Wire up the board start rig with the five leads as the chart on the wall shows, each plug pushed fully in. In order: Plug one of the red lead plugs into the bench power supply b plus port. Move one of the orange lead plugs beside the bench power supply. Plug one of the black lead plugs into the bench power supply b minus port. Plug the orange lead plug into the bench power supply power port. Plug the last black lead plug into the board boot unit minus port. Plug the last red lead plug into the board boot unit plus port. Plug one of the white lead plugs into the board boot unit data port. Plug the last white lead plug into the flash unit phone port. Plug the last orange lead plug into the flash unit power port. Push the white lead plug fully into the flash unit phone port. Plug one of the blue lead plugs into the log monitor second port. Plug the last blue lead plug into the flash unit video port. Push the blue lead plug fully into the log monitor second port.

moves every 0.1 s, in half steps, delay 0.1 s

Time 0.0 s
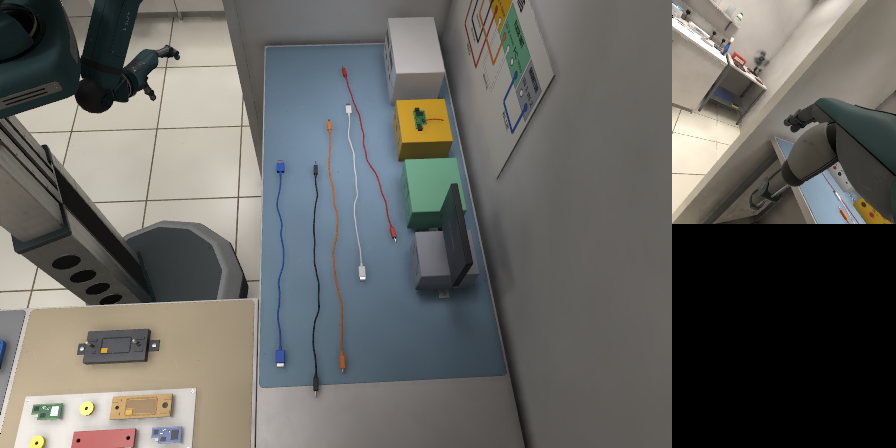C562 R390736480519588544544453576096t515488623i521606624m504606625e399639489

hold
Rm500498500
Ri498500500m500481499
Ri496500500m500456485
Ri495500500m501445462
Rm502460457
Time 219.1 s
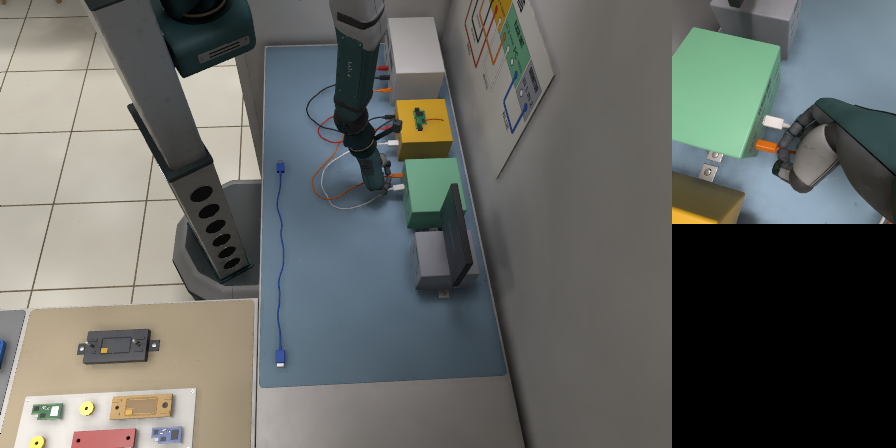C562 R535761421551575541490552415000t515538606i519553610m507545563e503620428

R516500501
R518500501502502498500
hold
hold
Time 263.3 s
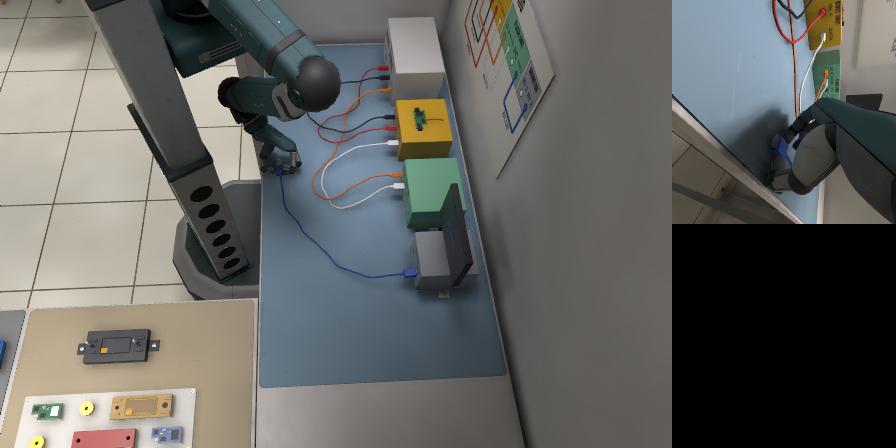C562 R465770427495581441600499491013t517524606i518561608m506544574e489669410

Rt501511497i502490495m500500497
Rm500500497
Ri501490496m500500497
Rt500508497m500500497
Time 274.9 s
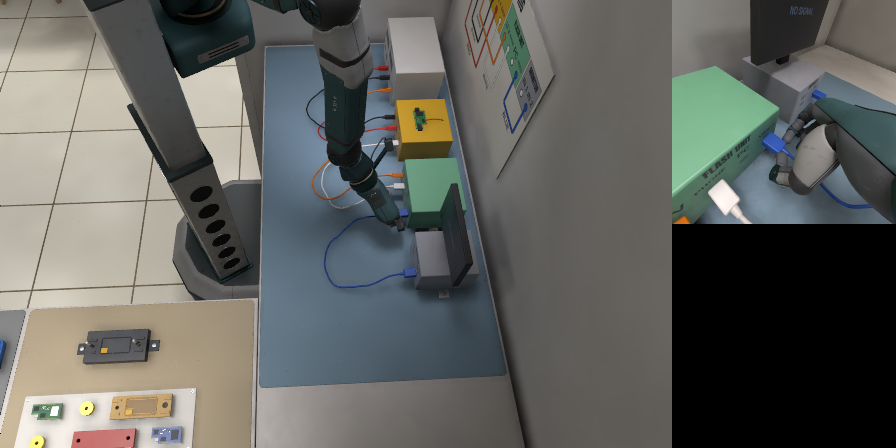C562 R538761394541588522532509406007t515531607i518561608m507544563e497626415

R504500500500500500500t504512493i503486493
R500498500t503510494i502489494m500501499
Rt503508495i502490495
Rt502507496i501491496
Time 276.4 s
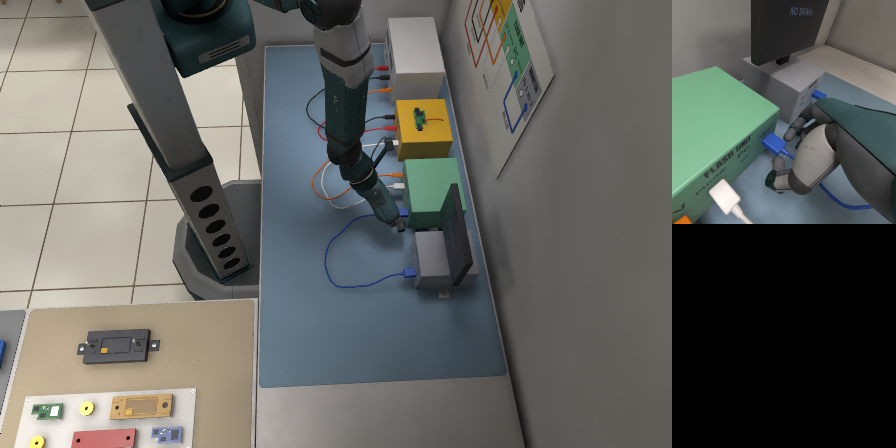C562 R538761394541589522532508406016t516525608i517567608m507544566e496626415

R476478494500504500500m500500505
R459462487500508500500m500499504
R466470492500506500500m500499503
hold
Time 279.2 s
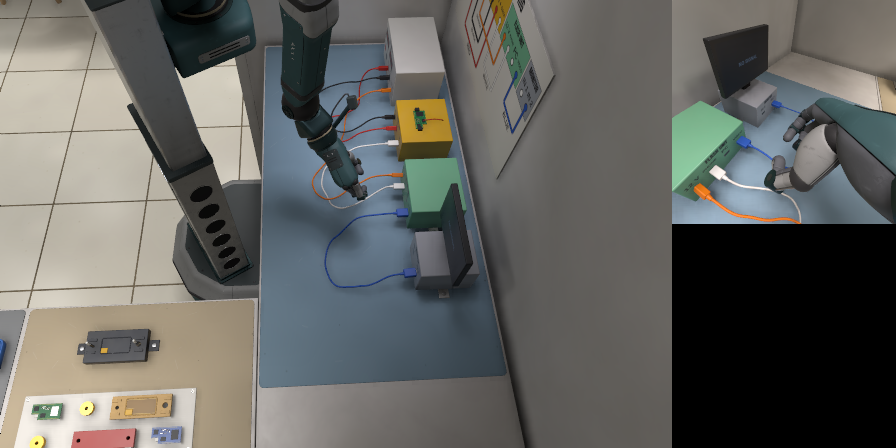C562 R517735397553584513518504402013t517526607i517566608m507543574e485604414

R520540411436496474500t500499500
R518540413436498476500t500501500
R518540415435502478500t500499499i500499499
R520544417433504479500t500502499i500497499m500500499
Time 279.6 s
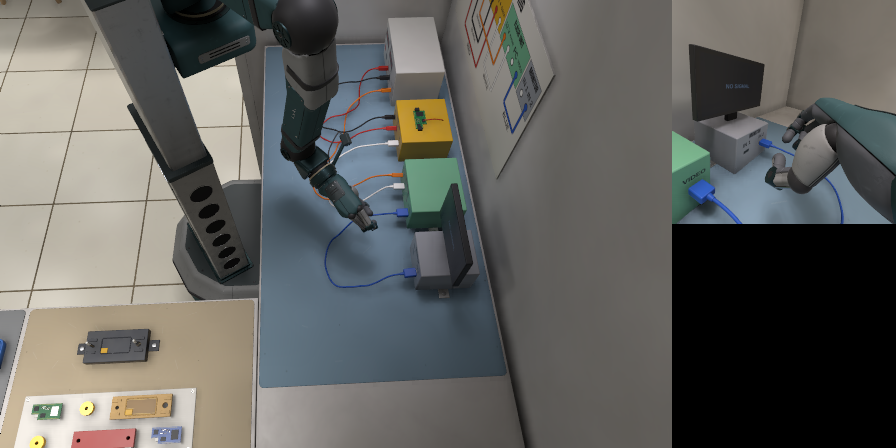C562 R522743377567571479518457412010t517528607i518563608m507543574e487633403

R524546419435504482500t500501500i500499500
R525546430439506484500t500503499i500498499m500500498
R524546438443508486500t500501500i500502500m500500501
R515534457459506489500
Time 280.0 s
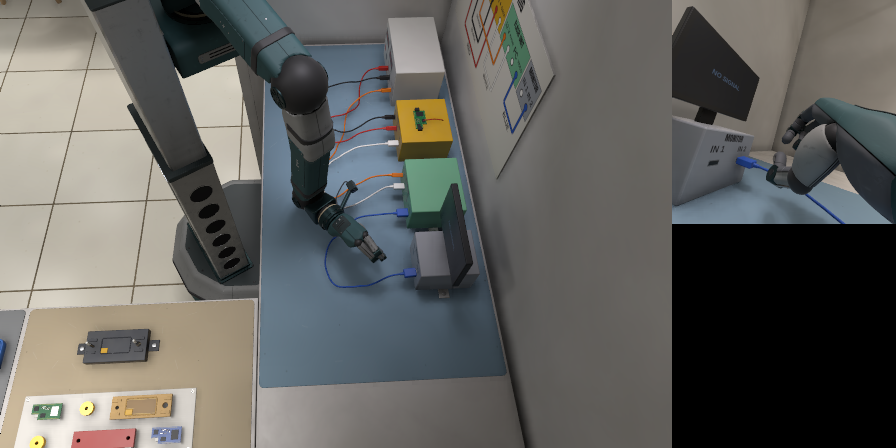C562 R528752359574544449508419441007t517530606i518561607m507543573e483664402

R505514482480504495500t500500501
R511512489504500504500
hold
R509504491
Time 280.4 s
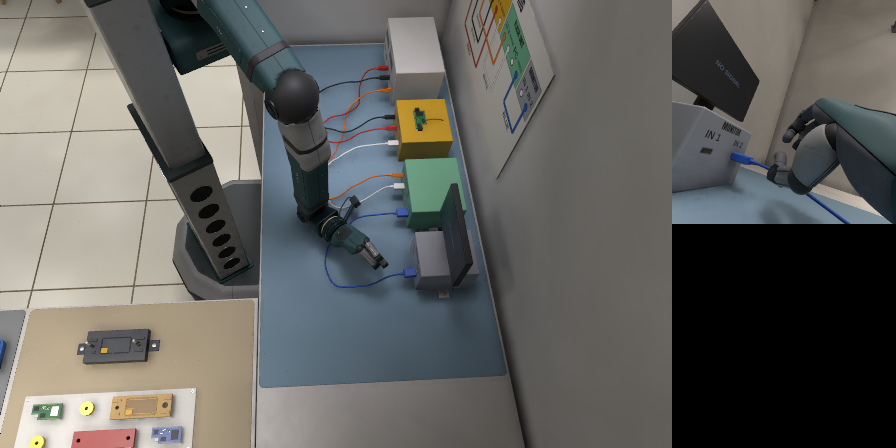C562 R529753356574536444505413451008t517531606i518563607m507543575e481673404

R509504491500500500500
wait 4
R507500492
R507494492500500500500
R507486492
R504484494
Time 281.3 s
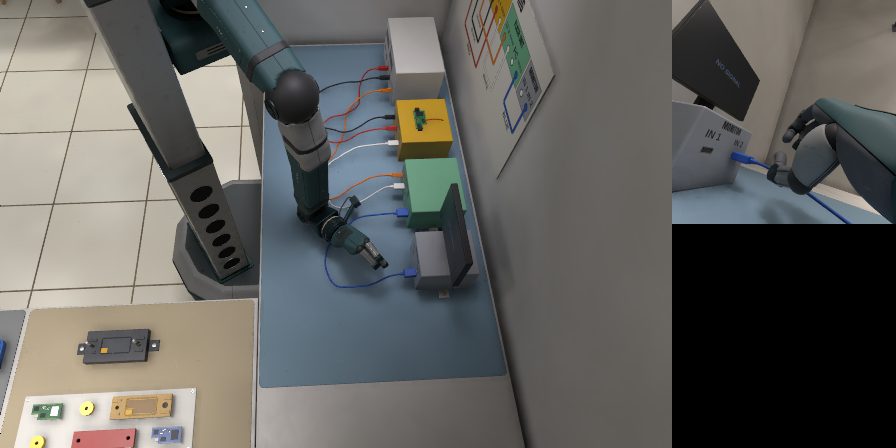C562 R529753356574537444505413450008t517531607i518563607m507543575e481672404

hold
R498496504500500500500
hold
hold
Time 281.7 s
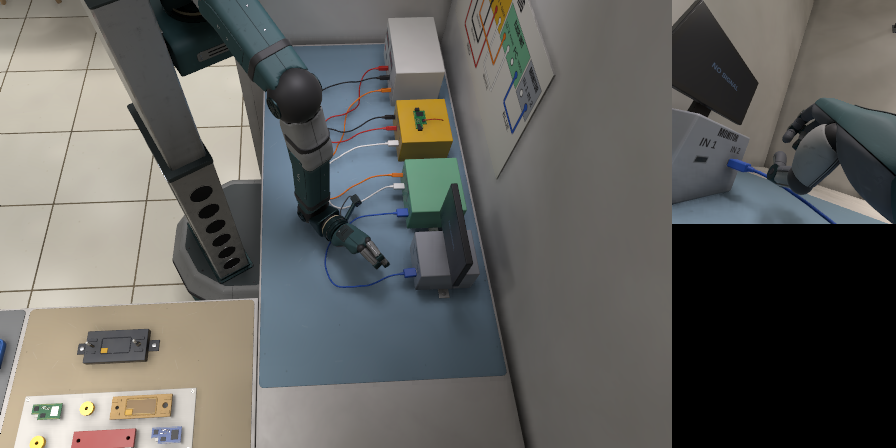C562 R529751355574537444505413450008t517531607i518563607m507543575e481669403

R500502500518498503500
R500502498538498507500
R502504494546498507500
R504506496546500507500
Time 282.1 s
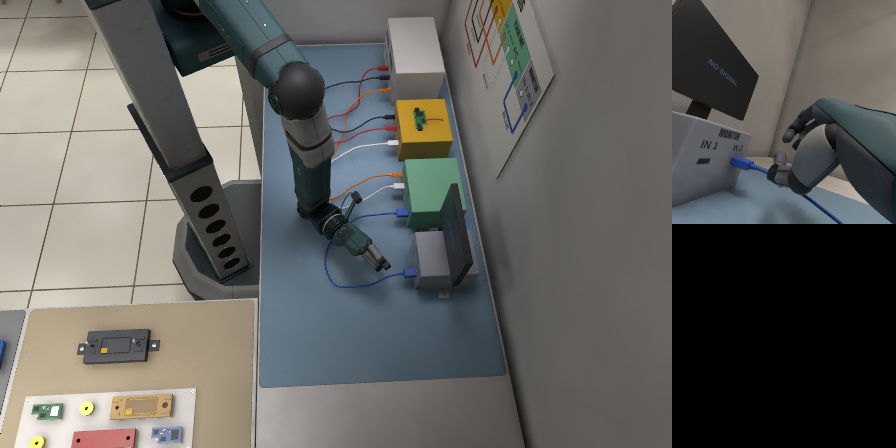C562 R530752355574546450508421439008t517531607i518563607m507543575e482663402

R504506498544502507500
R502506498543504509500
R502504496543504509500
R502504496543506509500
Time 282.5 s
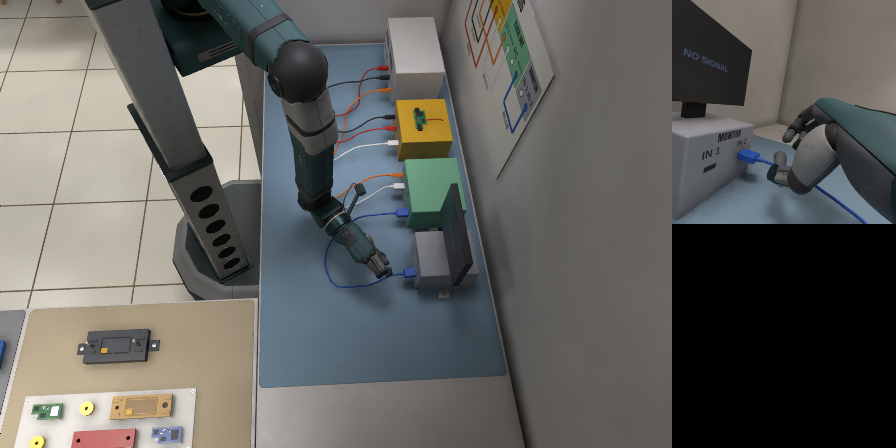C562 R531754355571563468510447416008t517531607i518563607m507543575e484650400

R502504496543508509500
R502504496543510509500
R502504496543512509500
R502504496539512511500
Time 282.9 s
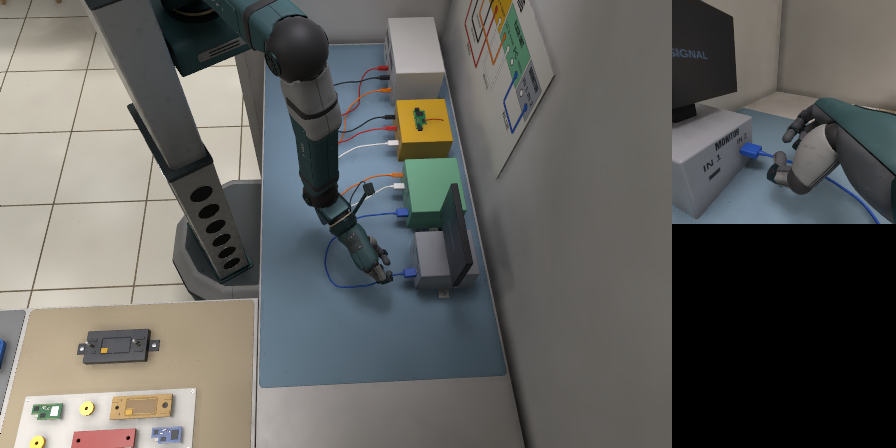C562 R531755355566574487507477403008t517531607i518563607m507543575e484638400

R502502498524506508500
hold
hold
R498500498500500500500
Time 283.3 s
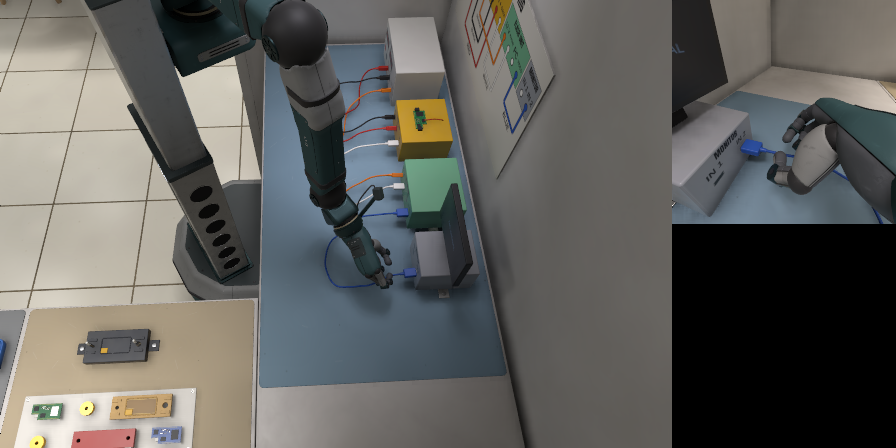C562 R532756355562579498502496400008t517531607i518563607m507543575e484632400

hold
R508508501500498500500
R524520500500496500500
R532526498500494500500
R526524500498496500500
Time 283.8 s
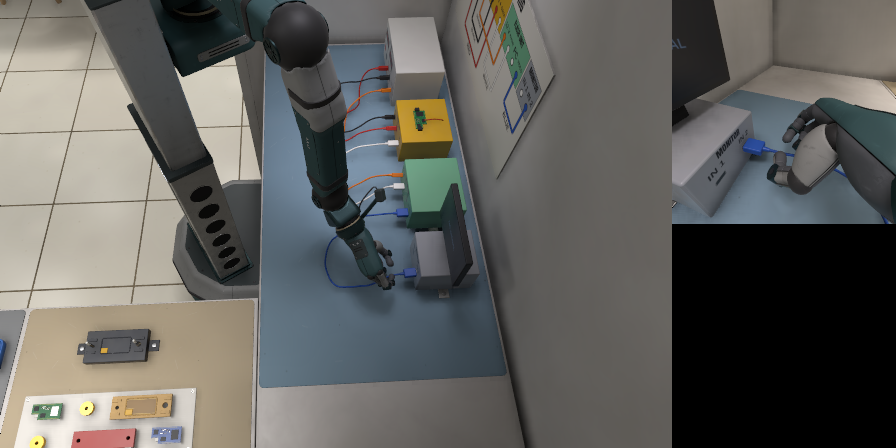C562 R534758355562579499503496400008t517531607i518563607m507543575e484634400

R516514499
R506504500500498500500
hold
hold
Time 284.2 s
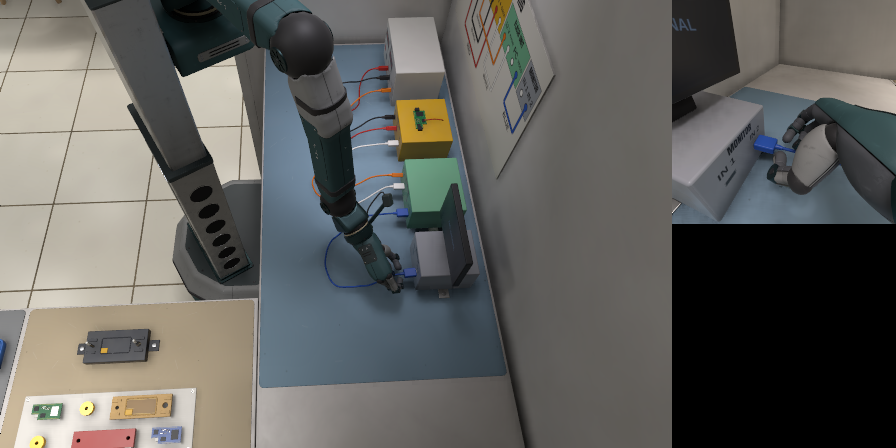C562 R538761355562579500505495400008t517531607i518563607m507543575e486638401

hold
Rt500505500i500496501
hold
Ri500495500
Ri500494500
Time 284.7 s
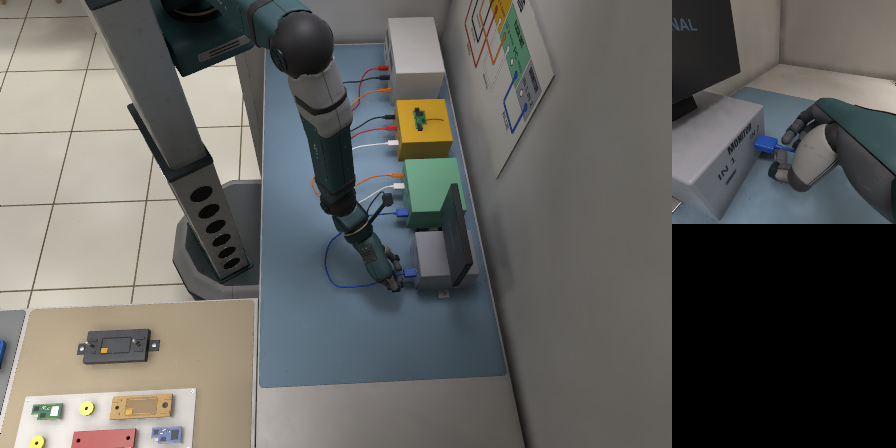C562 R538761355562579500505495400002t517535607i518560608m507543575e486638401

Rt500501500i501495500
Rt500496500i501495500
Rt500498499i500499499
Rt501503498i501495497m500500498
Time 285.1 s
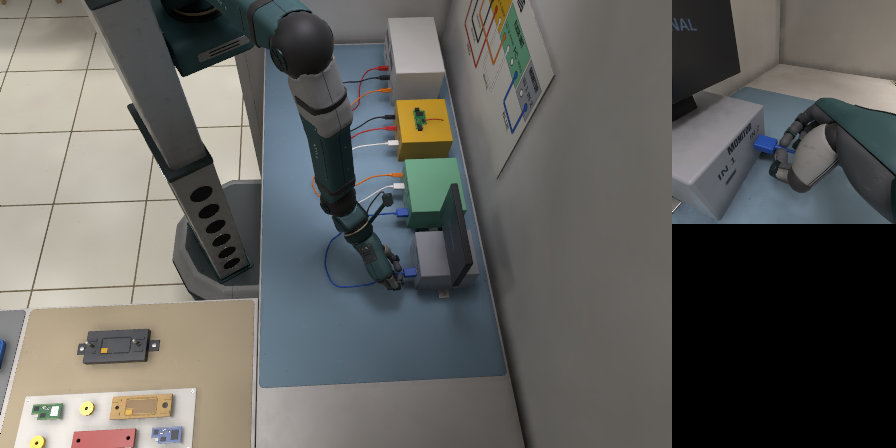C562 R538761355562579500505495400000t517534607i519554608m507543575e486638401

Rt502511495i502491494m500500497
Rt502516492i503487491m500500497
Rt502516491i502486491m500500497
Rm500500497
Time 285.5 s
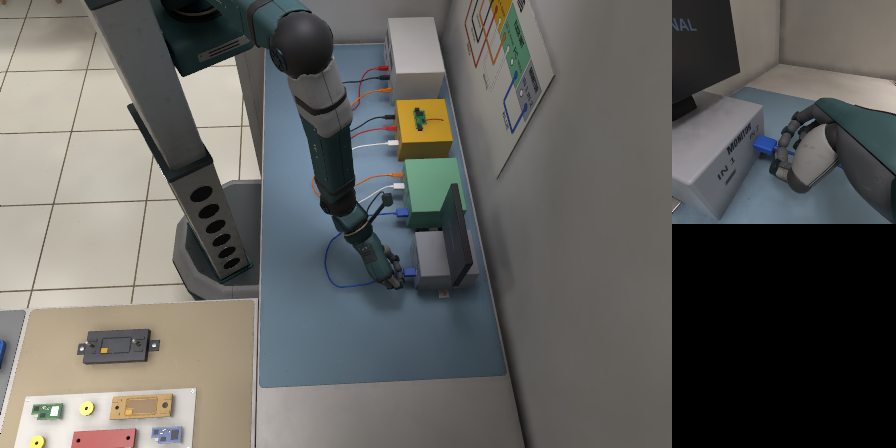C562 R538761355562579500505495400000t518536606i520552607m507543572e486638401

Rt502517489i502486491m500500497
Rt502514493i502488493m500500497
Rt502514492m500500497
Rt502515492i502487492m500500497
Rt502516491m500500497
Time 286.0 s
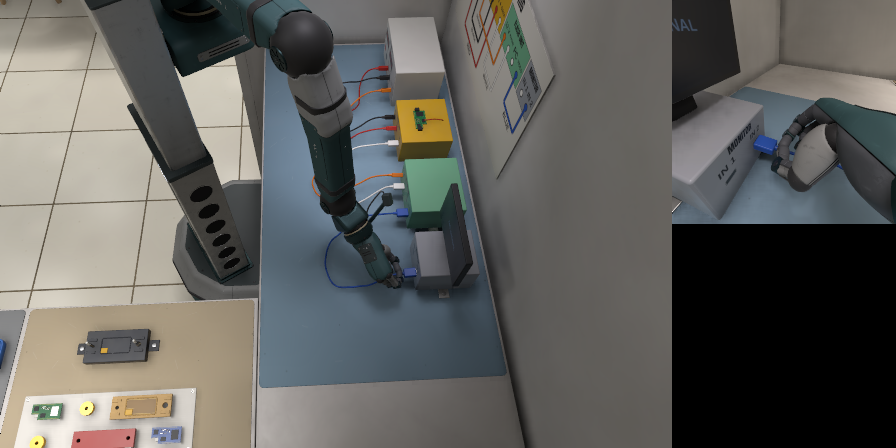C562 R538761355562579500505495400000t518540605i520549606m507543567e486638401

R502502500i503487491m500500497
Rm500501498
Rt503516490
R500500500m500501499
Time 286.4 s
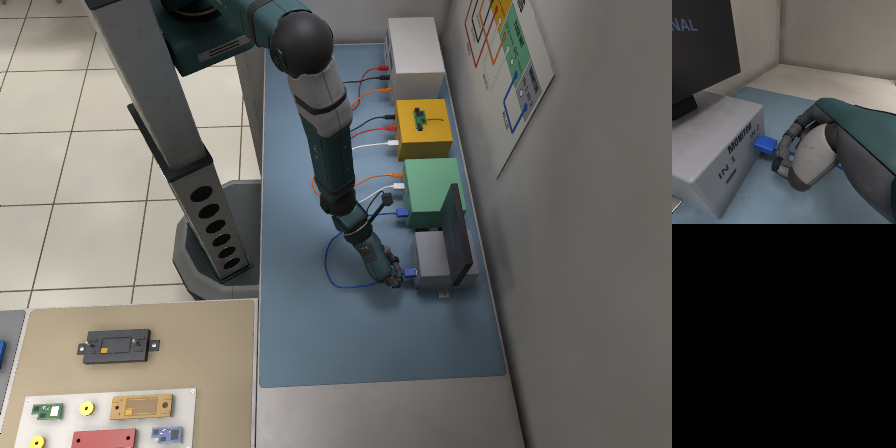C562 R538761355562579500505495400000t517540605i520549607m507544564e486638401

Rt503515490i503488491
hold
Rt502514490i503489491
hold
Rt502512490i503491491
Rt502506494i502497495m500500502
Rt500497499i500507501m500497506
Rt500491502i499512503m500497509
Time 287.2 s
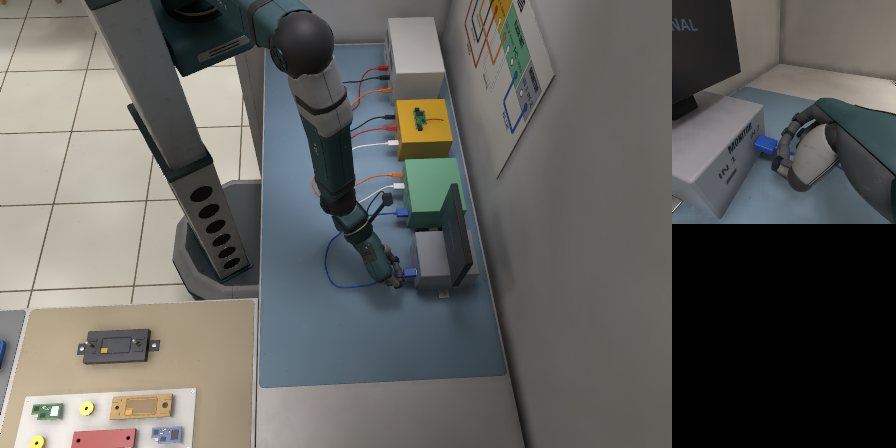C562 R538761355562579500505495400000t518541604i522550604m507545564e486638401

R500500500t499491503i497512504m500499508
Rt499495502i498506502m499501506
Rt500499501m499502503
R502502500t500501500i499499500
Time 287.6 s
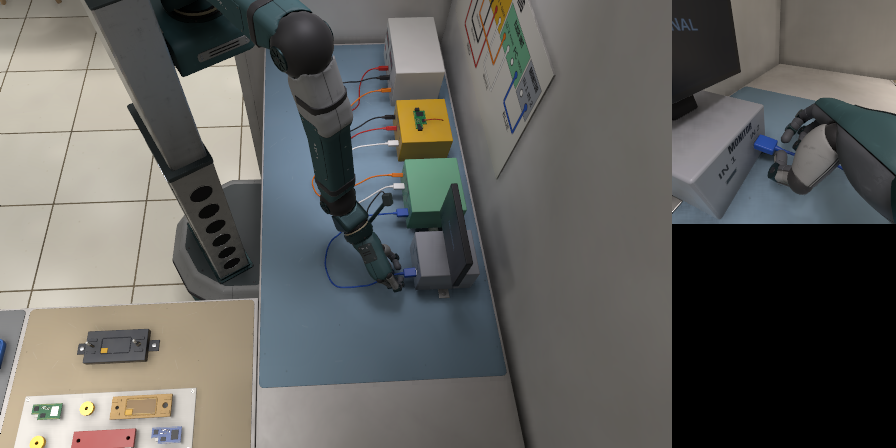C562 R538761355562579500505495400005t517532606i519562608m506543574e486638401

Rt500501500i499498500
R502504498t500502500
R502504498502502498500
hold
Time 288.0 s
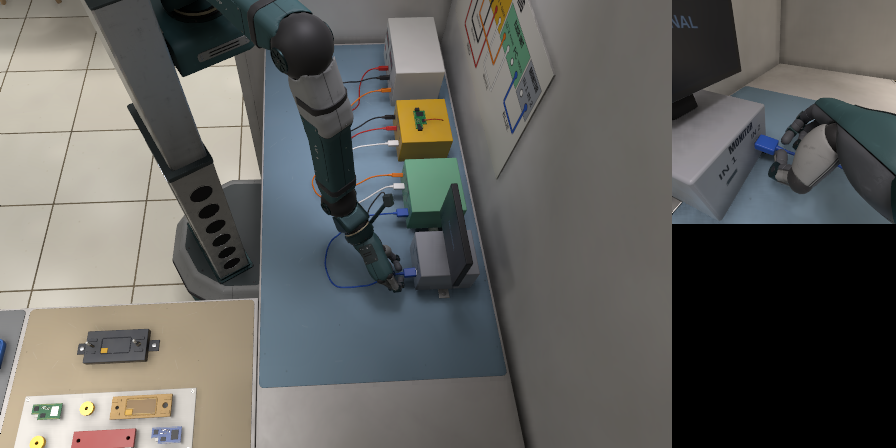C562 R538762355562579500505496400003t517534606i518560608m506544574e486639401

R500500502500500500500
Rt500501500
hold
Rt500503500i500496500
hold
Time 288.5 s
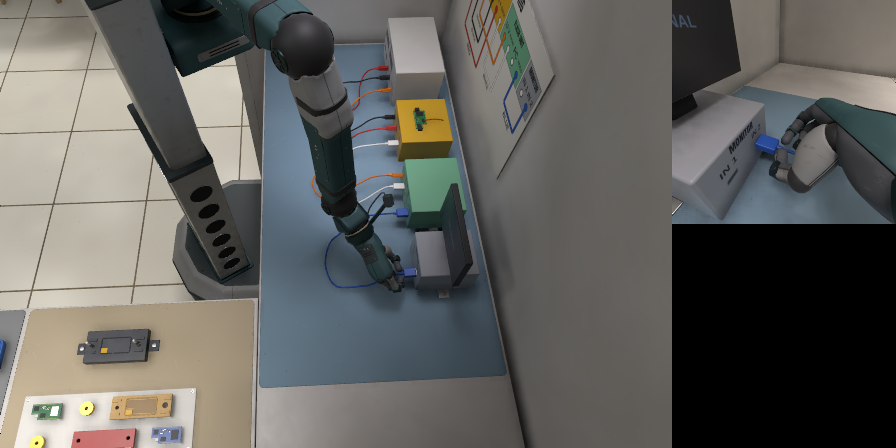C562 R538762355562578500505496400002t517535606i518560608m506544574e486639401

Rt500503500i500496499
Ri501496499
Rt500497500i501496500
Ri500496500
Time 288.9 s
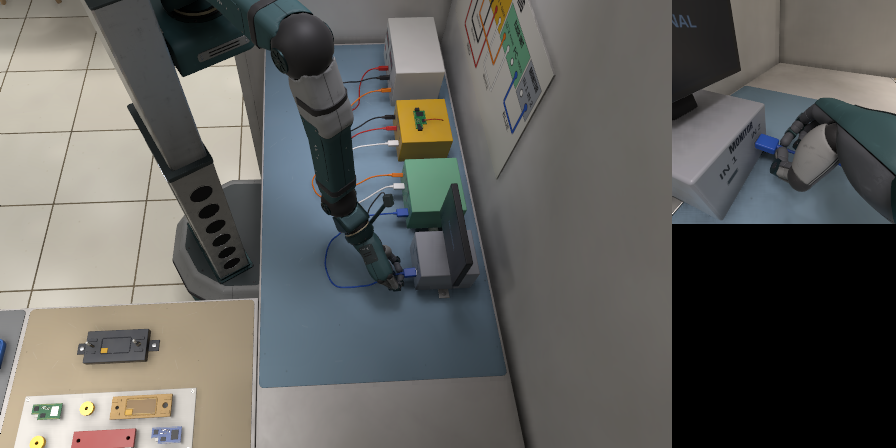C562 R538762355562578500505496400000t517538607i519556608m506544574e486639401

Rt501500499i500500499
R504500500t500504498i500499498m500500499
R506498502t501505498i501498498m500500497
R508496503500498500500
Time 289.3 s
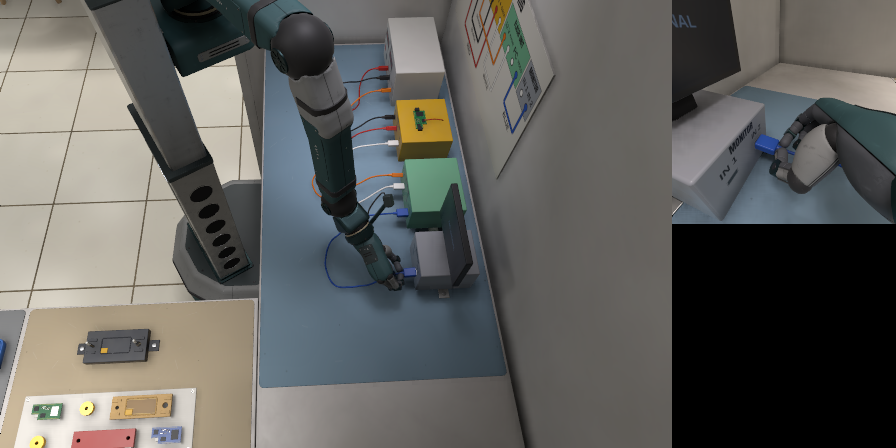C562 R539762355562578500505496400000t518537606i519554607m506544574e486639401

R510496503t501504499i501496499m500500497
R514496503i500496498m500500497
R516496501t500505498i500495498m500500497
R516498501498498500500m500500497
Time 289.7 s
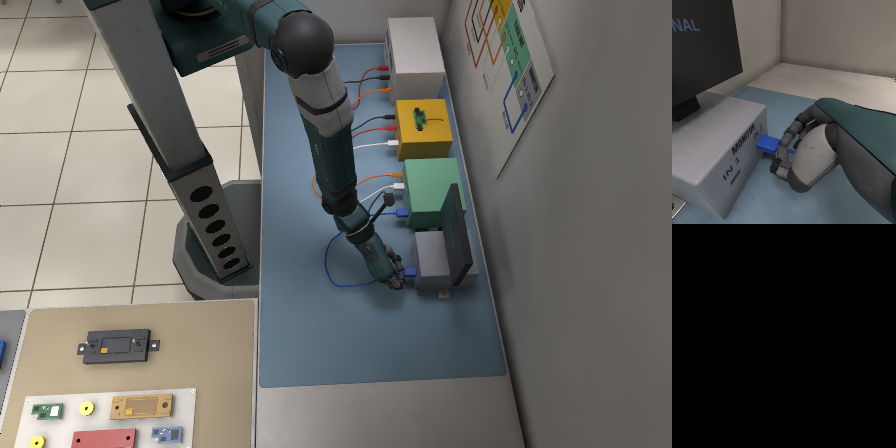C562 R539761356562578501505497400000t518538606i519555607m506544570e486639402

Ri501494498m500500497
hold
Rt501504498m500500497
R516500499
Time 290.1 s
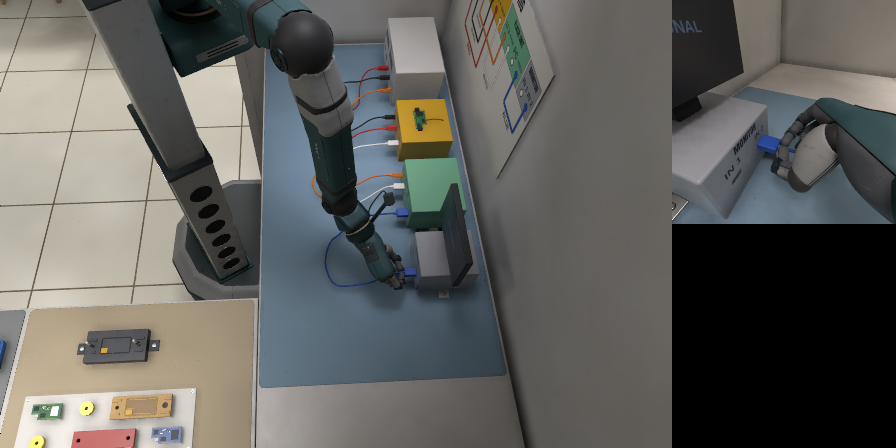C562 R539761356562578501506496400000t517538605i519555607m506544567e486639402

R518500499
R520502499m500501498
hold
R520500497
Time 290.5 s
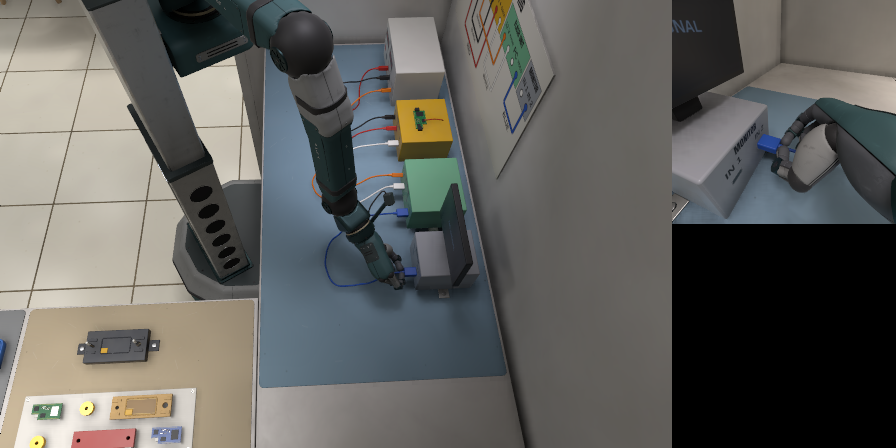C562 R539761356563578501506497400000t517539605i519556606m506544564e487639402

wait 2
R514500497
R510500497
R506502498
R504502498
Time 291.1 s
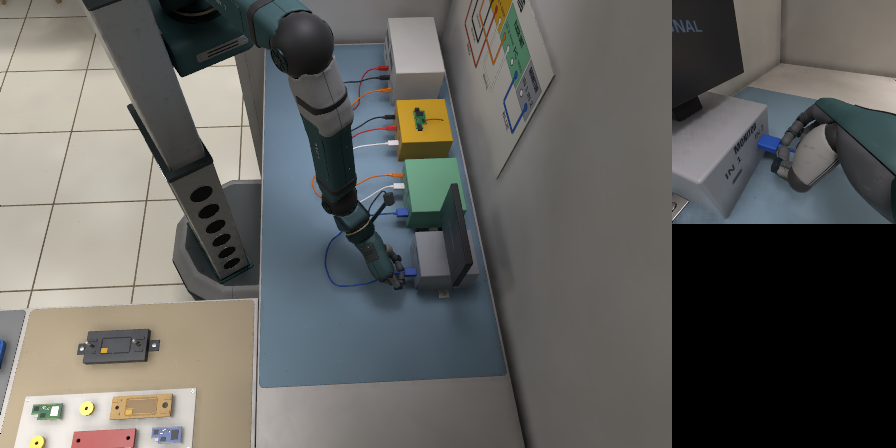C562 R539761356563578501505496400000t517539605i519556606m506545563e487639402

R504502498500498502500
hold
hold
Rt501503499i501495499m500500501
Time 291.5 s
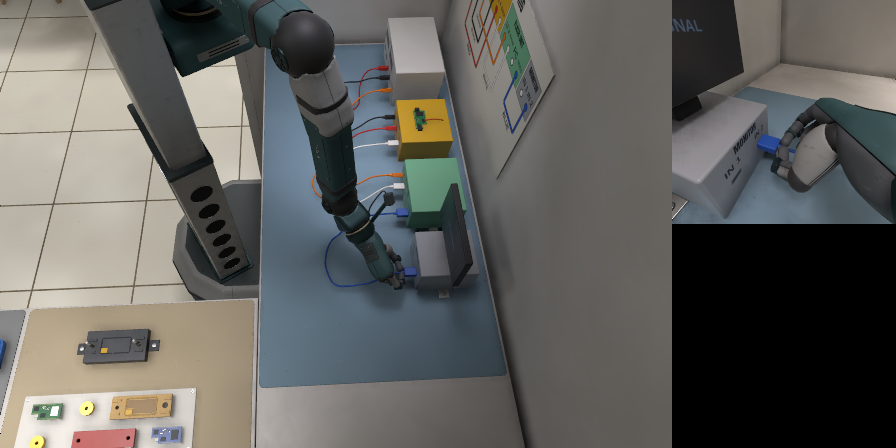C562 R539761356562578500506496400000t517538605i519555607m506545563e486639402

Rt500498501i500501500m500498503
Rt500493502i499507501m500500506
Rt500492501i499509501m500499506
Rt500491501i498510501m500500505
R504500498t501492501i499508501m500500502
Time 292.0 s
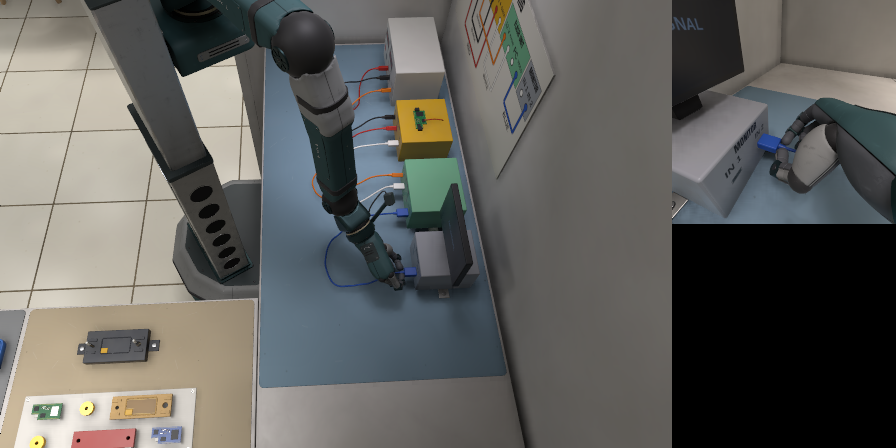C562 R539762356562579501506496400002t517534606i518559607m506544568e486639402

Rt501496501i499506502m500500502
Rt501500500i500501501m500500504
R482488499500502500500t500502500i500498500
R454470497500506500500
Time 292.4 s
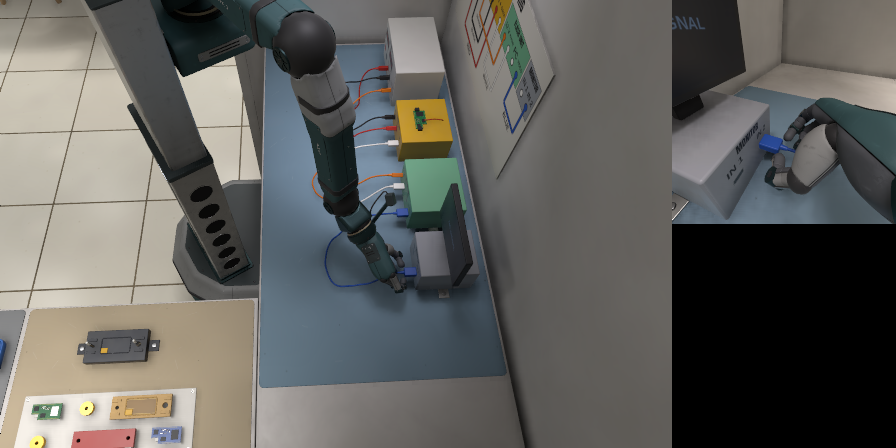C562 R540762356562579501506496400012t518528607i517567608m506543572e487639402

R452468499500508500500
R476482500
hold
hold
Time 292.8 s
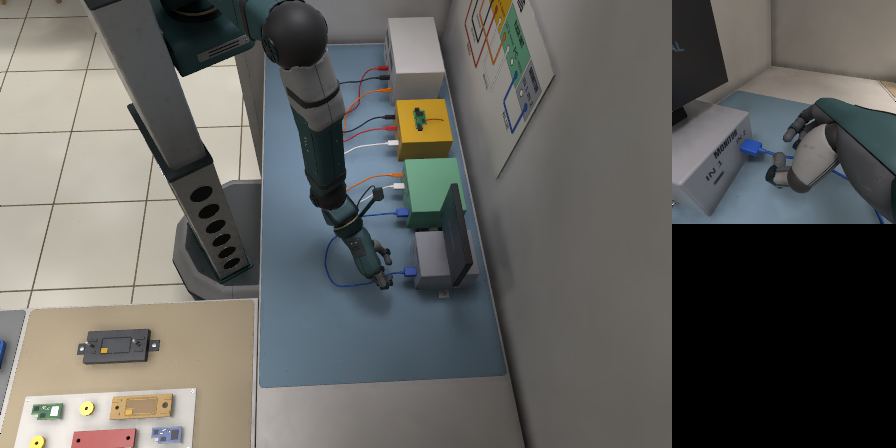C562 R532756355562578498502496400010t518529607i517565608m506543574e484633400

R500500500
R487482507506502502500t499489500i499512499
R468452522518506507500t497484508i498517507
R459438541523506512500t496483508
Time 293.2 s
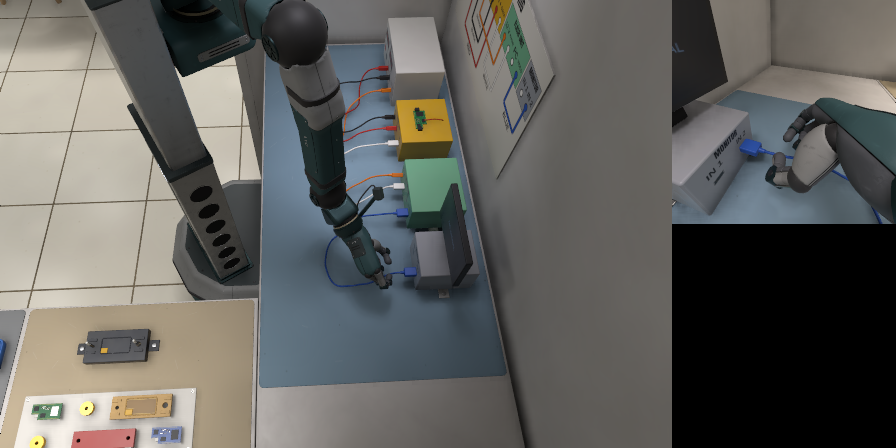C562 R531755356561579499501498400013t518527607i517568608m506543574e483630400

R462442562525504514500i499508506
R469452576527500516500i499504503
R474458582527500516500t500498501
R474460584525498516500i500501501
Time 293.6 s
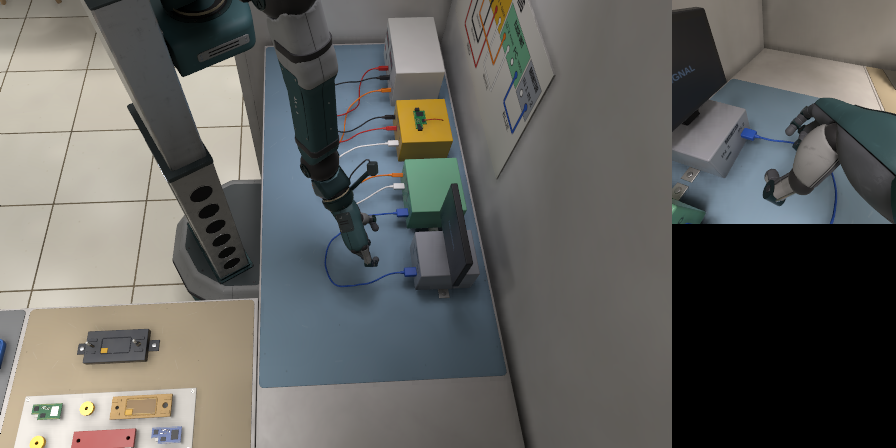C562 R522743368554583512497516401038t514510615i515584616m506543574e480610405

R474460586523498516500t501499501
R476462589523498516500
R476462587525498518500t501500500
R476462587523496518500
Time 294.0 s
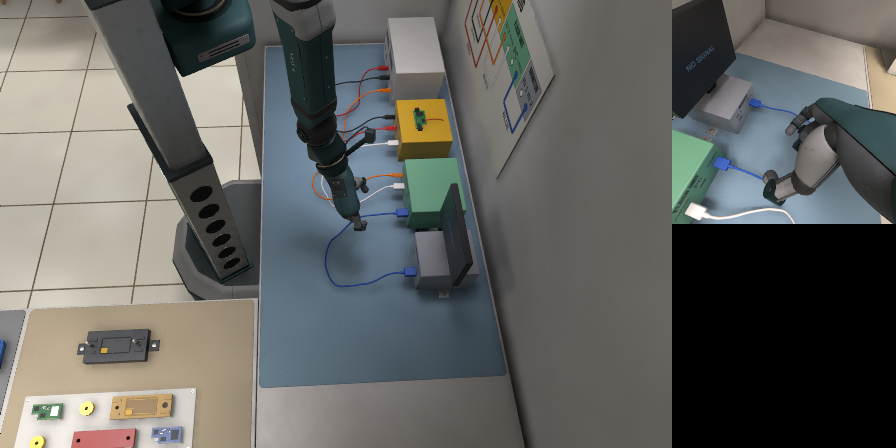C562 R516734387545585527496532405040t515509616i515585617m506543574e479595413

R476460587523496520500
R481470569517496515500
R494486536
hold
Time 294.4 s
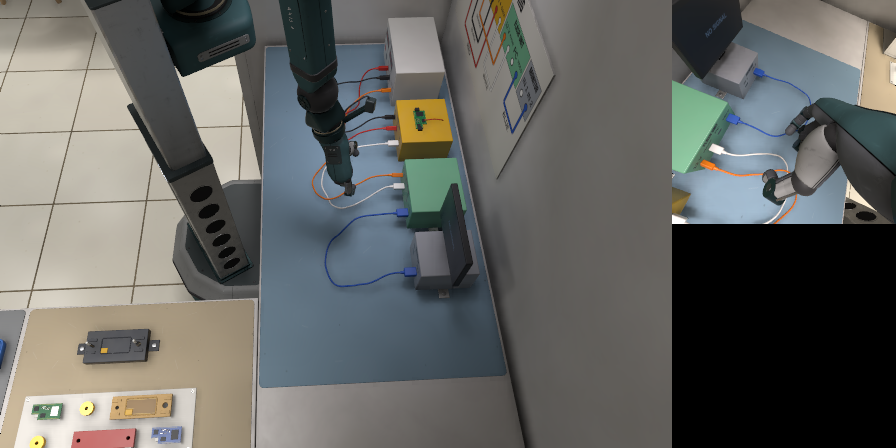C562 R510727404534585541493545411039t515510616i515585617m506543574e476584423

R504500502502500502500
R502500502
hold
hold
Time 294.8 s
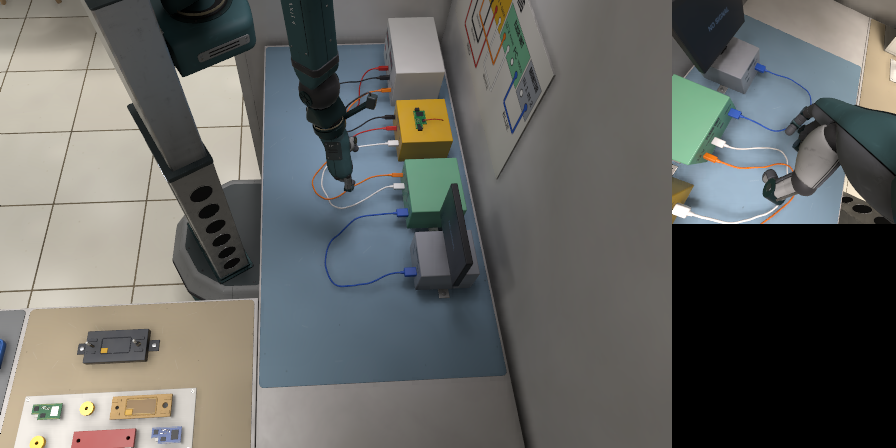C562 R510726406533585542493547412039t515510616i515585617m506543574e476584424

hold
hold
hold
hold
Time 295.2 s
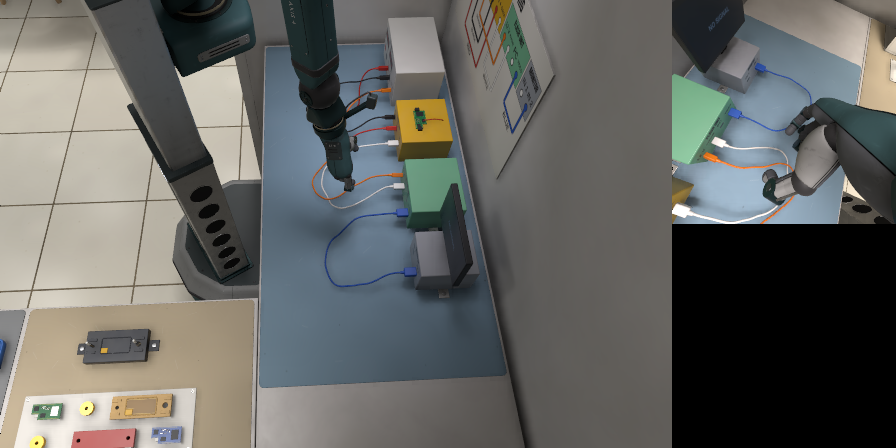C562 R510726406533585542493547412039t515510616i515585617m506543574e476584424

hold
hold
hold
hold
